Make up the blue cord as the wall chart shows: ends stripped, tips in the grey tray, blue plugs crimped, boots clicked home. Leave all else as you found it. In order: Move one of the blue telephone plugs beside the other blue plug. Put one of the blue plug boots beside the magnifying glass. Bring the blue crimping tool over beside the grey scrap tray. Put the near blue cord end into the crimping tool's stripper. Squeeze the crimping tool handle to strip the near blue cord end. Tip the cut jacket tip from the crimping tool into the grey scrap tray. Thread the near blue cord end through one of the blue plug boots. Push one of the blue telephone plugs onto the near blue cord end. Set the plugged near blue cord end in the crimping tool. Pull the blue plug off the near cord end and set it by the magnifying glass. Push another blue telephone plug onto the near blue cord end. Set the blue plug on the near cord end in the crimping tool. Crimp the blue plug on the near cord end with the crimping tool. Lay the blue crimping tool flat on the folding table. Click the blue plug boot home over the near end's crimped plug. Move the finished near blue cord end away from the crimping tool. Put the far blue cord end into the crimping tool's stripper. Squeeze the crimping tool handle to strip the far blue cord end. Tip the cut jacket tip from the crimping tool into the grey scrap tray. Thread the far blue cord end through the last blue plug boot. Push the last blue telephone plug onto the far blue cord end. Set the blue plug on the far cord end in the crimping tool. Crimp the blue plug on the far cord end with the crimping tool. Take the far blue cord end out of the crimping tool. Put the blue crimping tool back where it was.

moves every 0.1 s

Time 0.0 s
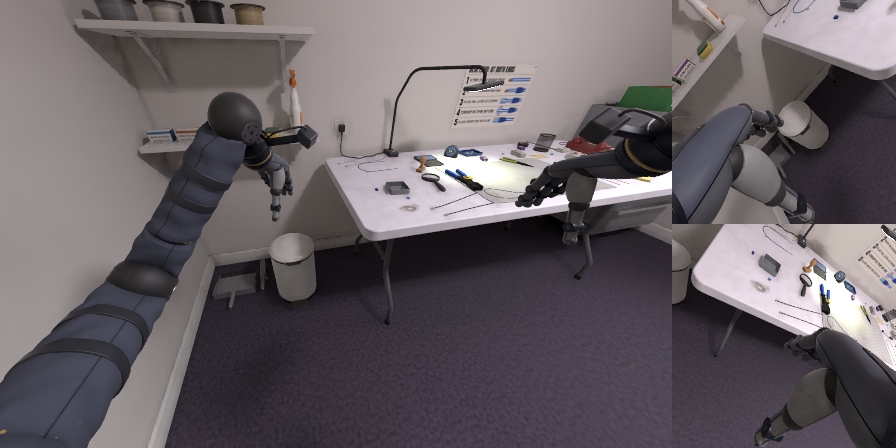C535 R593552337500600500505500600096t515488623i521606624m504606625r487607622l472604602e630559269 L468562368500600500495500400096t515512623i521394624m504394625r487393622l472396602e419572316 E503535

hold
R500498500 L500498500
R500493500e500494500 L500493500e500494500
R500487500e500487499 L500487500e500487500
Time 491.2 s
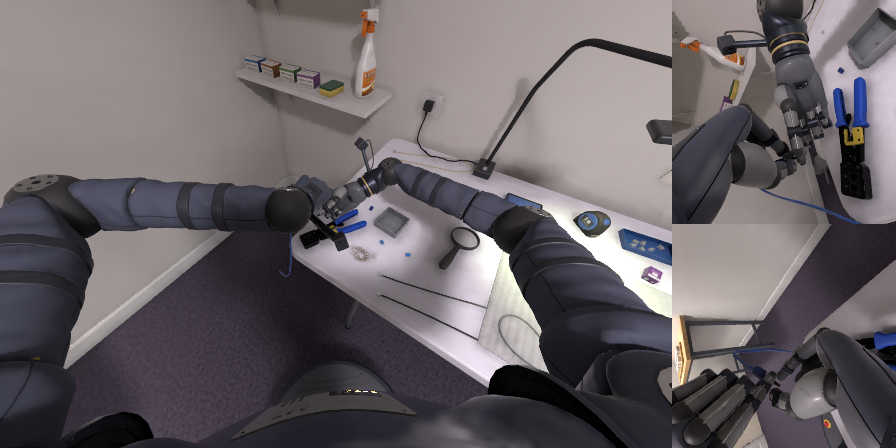C552 R487609351434500425446569548003t515533624i516559625m506544573r490540565l479539559e586582315 L484605350473589536448517417000t515461625i517448626m506456564r490457557l478458552e404557307 E494552

Rl500500501
hold
hold
hold
Rt500504500i501496500
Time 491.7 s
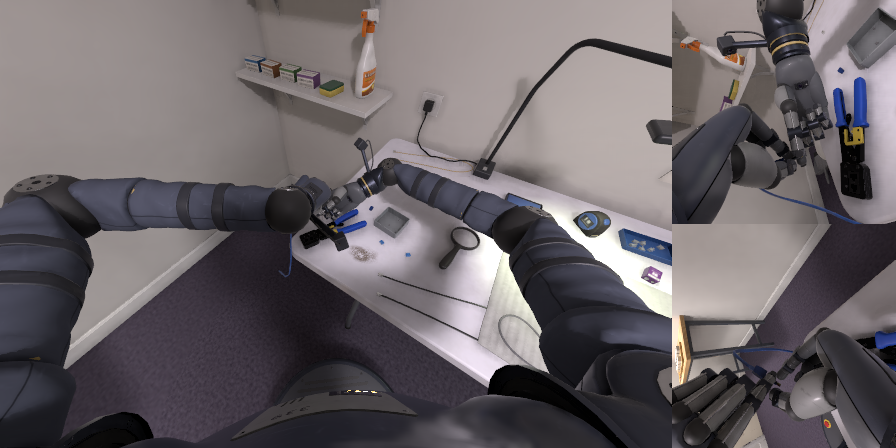C552 R487609351434501425446569548003t515533624i516560625m506543574r490540566l479539560e586582315 L484605350473589536448517417000t515461625i517448626m506456564r490457557l478458552e404557307 E494552

hold
Ri500495500
Rt500503500i500496500
Rt499503500i500495500
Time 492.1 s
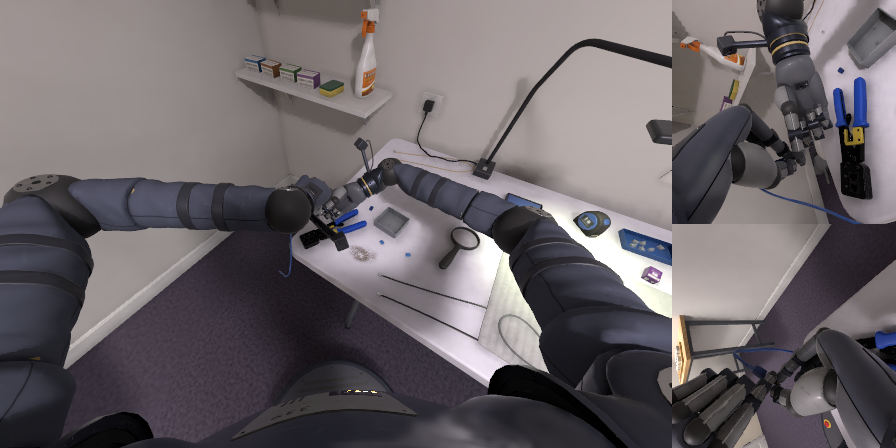C552 R487609351434501425446569548000t515537624i516555626m506543574r490540566l479539560e586582315 L484605350473589536448517417000t515461625i517448626m506456564r490457557l478458552e404557307 E494552

Rt500504501
Rt500502499i501496498r500500499l500500499
Rm500500498r500500498l500500498 Lt502492497
Ri500498499m500500497r500500497
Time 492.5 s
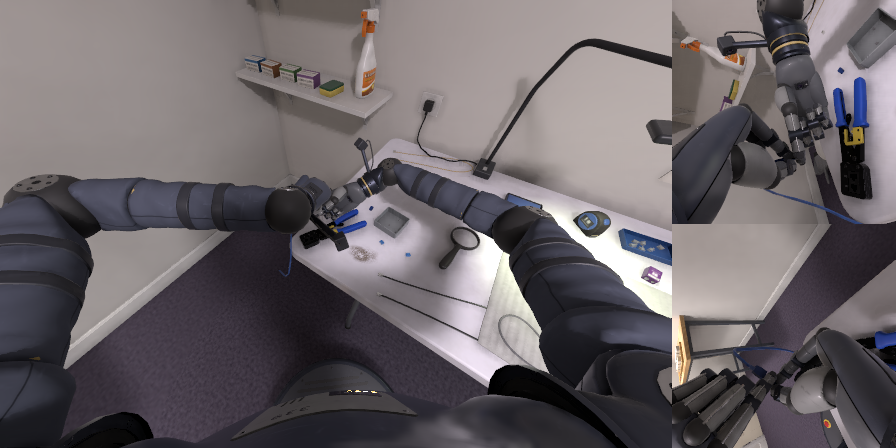C552 R487609351434501425446569548000t515537624i517553625m506543574r490540565l479539559e586582315 L484605350473589536447517417000t515460624i517448626m506456564r490457557l478458552e404557307 E494552

Rl500501498
Rm500500498
hold
hold
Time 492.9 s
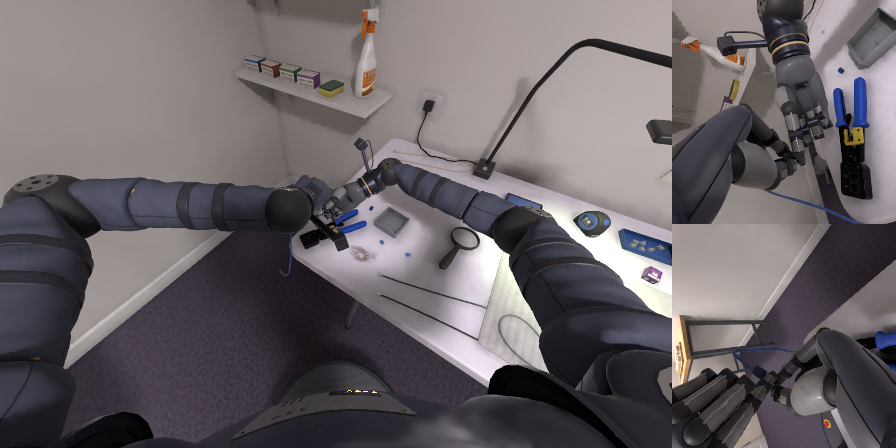C552 R487609351434501425446569548000t515538624i516554626m506543571r490540563l478540557e586582315 L484605350473589536448517417000t515461624i517448626m506456564r490457557l478458552e404557307 E494552

Rt501506499i501493498m500500498r500501498l501500499
Rt501507498i501492497m500500497r500500497l501501498
Rm500500497r500500497
Rt501507498i502492497m500500497r500500497l500500498
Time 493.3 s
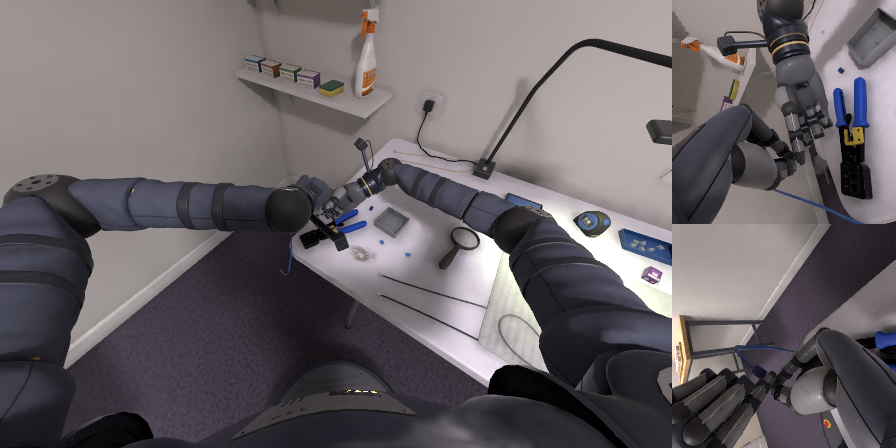C552 R487609351434501425446569548000t516541623i517550625m506543568r490540561l479541555e586582315 L484605350473589536448517417000t514461624i517448626m506456564r490457557l478458552e404557307 E494552

Rt500503499i501496499m500500497l500500498
Rt500501500i500498500m500501499r499501499
Lt504492498
Rm500500502r500501501l500500501
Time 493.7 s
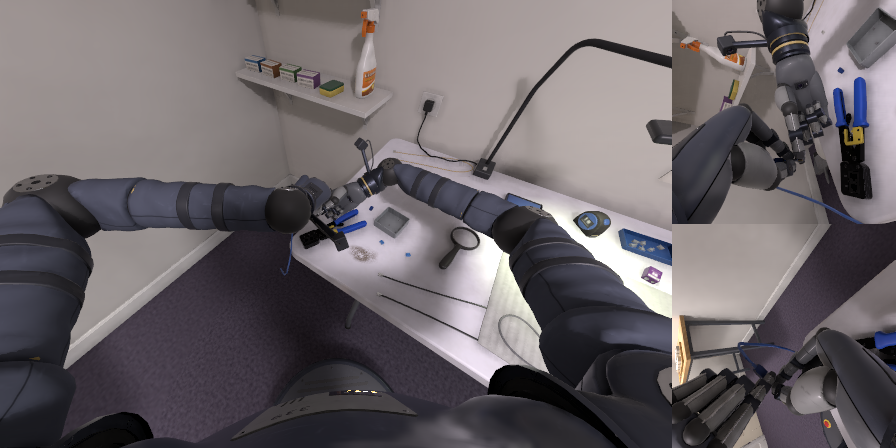C552 R487609351434501425446569548000t515540624i517551625m506544566r490541559l479541553e586582315 L484605350473589536447517417000t514461624i517448626m506456564r490457557l478458552e404557307 E494552

hold
Rr500500501
Rm500500501
hold
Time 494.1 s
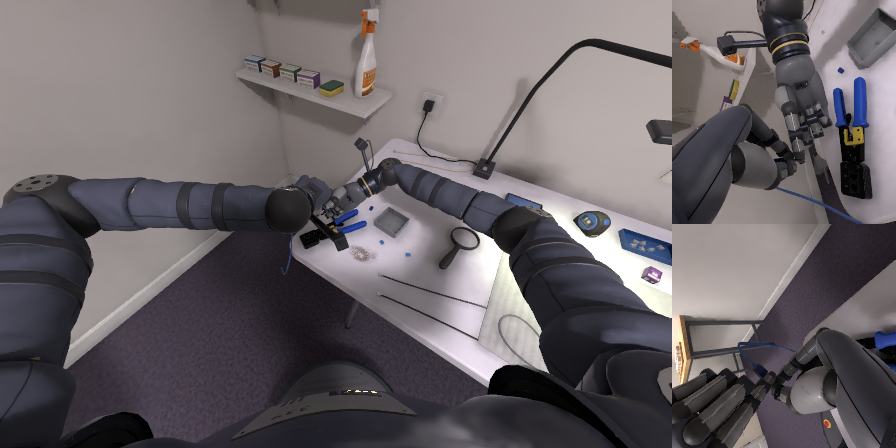C552 R487609351434501425446569548000t515539624i517551625m506544567r490541560l478541554e586582315 L484605350473589536447517417000t515461625i517448626m506456564r490457557l478458552e404557307 E494552

hold
hold
hold
hold
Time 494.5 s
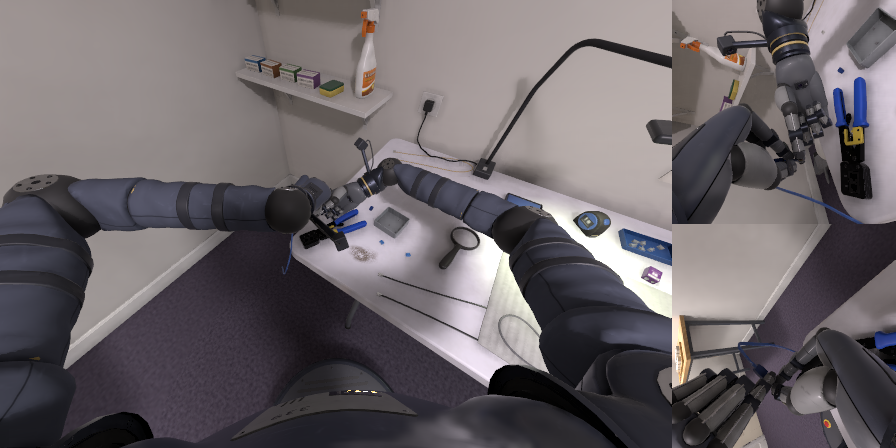C552 R487609351434501425446569548000t515539624i517551625m506544568r490541560l478541554e586582315 L484605350473589536447517417000t515461625i517448626m506456564r490457557l478458552e404557307 E494552

hold
hold
hold
hold
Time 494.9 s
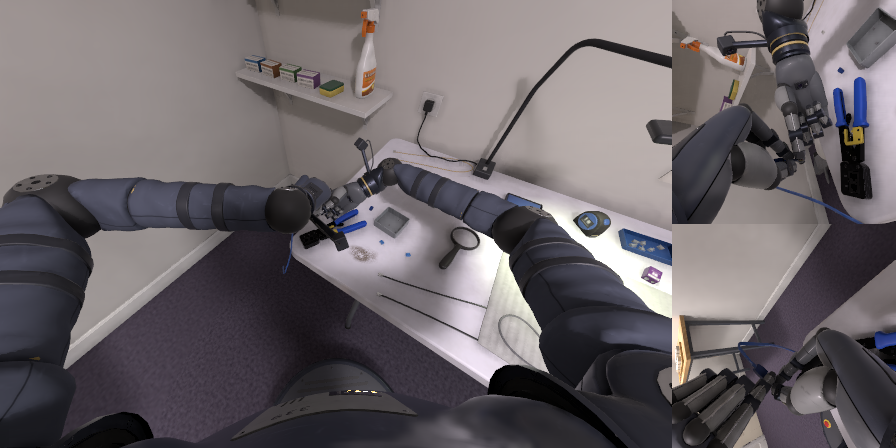C552 R487609351434501425446569548000t515539624i517551625m506544568r490541560l478541554e586582315 L484605350473589536447517417000t515461625i517448626m506456564r490457557l478458552e404557307 E494552

hold
hold
hold
hold
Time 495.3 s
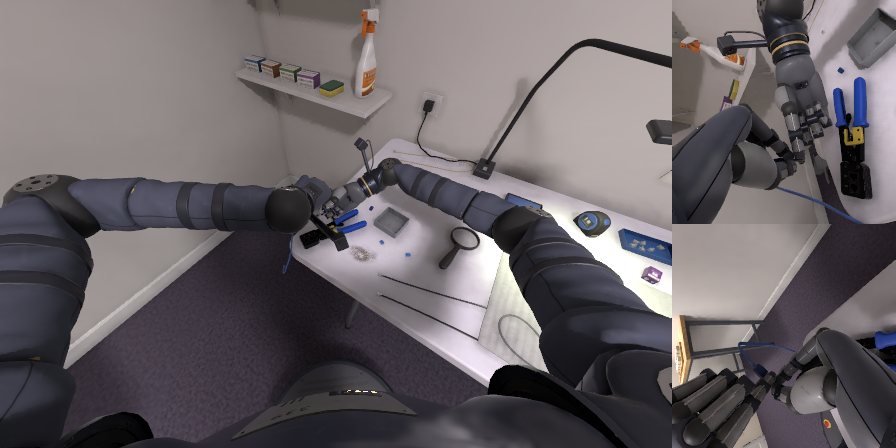C552 R487609351434501425446569548000t515539624i517551625m506544568r490541560l478541554e586582315 L484605350473589536447517417000t515461625i517448626m506456564r490457557l478458552e404557307 E494552

hold
hold
Lt505491497i501506498
hold
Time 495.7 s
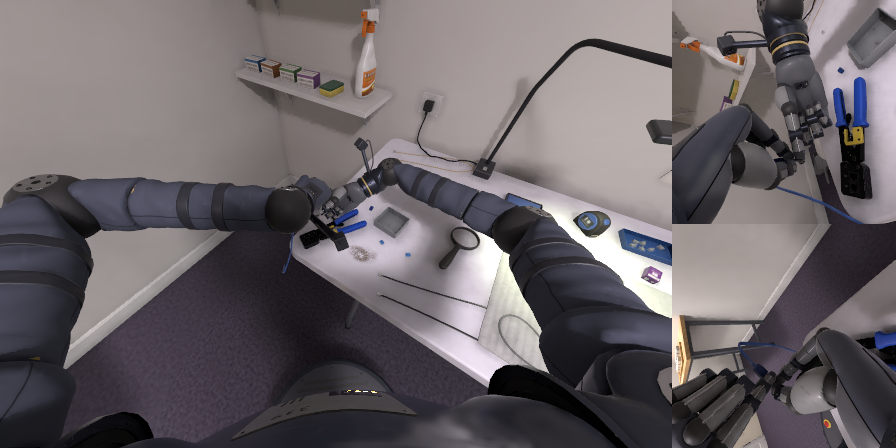C552 R487609351434501425446569548000t515539624i517551625m506544568r490541560l478541554e586582315 L484605350473589536447517417000t515461625i517448626m506456564r490457557l478458552e404557307 E494552

hold
Lt504490497i501507497
Rt500503499i500496498 Lt504489497i501509497m500499499r500500499
Lt504487496i501510496
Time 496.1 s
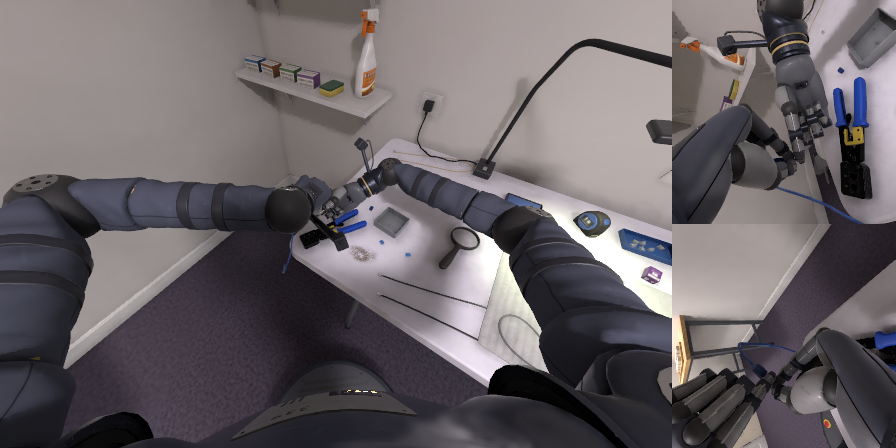C552 R487609351434501425446569548000t515540624i517550625m506544568r490541560l478541554e586582315 L484605350473589536447517417000t515461624i516448626m506456564r490457557l478458552e404557307 E494552

Ri500497499 Li502512496
Lt504485495i502513495m500500499
Lt504490497i501508497r499499499l500500499
Lt505488496i502509497
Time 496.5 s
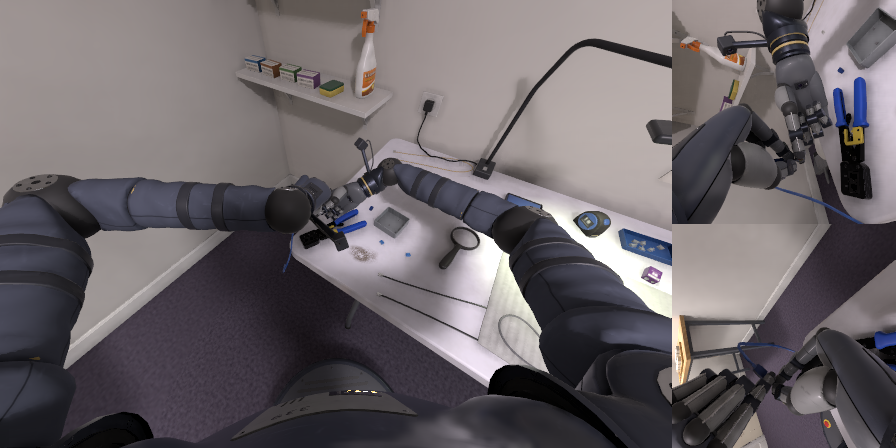C552 R487609351434501425446569548000t515540624i517551625m506544568r490541560l478541554e586582315 L484605350473589536447517417000t515461625i517449626m506455563r490457556l478458551e404557307 E494552

Rt501502500i501497499r500500501l501499501 Lt504491497i501506498
Rt501499500i500502500m500500503r500500502l500500502 Lm500500501l500500501
Rt500495500i499507500m500500505r500498503l500500502 Lt504490497i501508497
Rt500494500i499509500m500500505r500498504l500500502 Lt504488496i501510496
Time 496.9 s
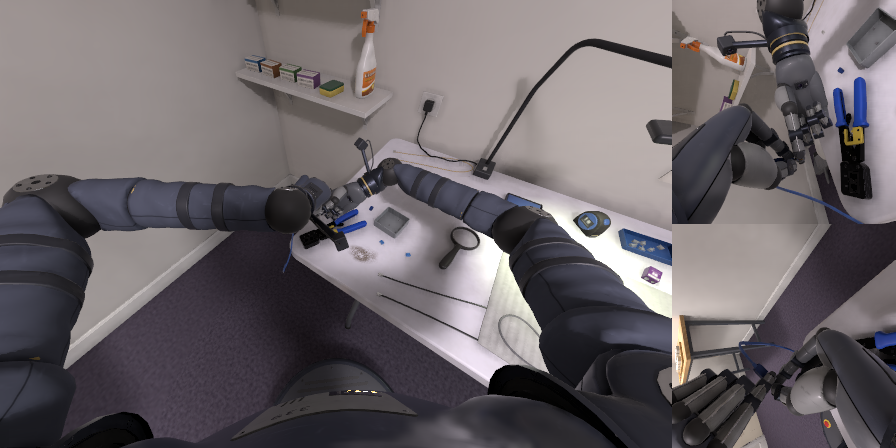C552 R487609351434501425446569548000t515538624i517553625m506544571r490540562l478540556e586582315 L484605350473589536447517417000t515461624i517448626m506455563r489457556l478458551e404557307 E494552

Rt500494501i499508500r500499503 Lt504492498i501507498l501500500
Rl500500502 Lr500501501
Rt500499500i499502500m500500501r500501501 Lt501493497
Rr500501501
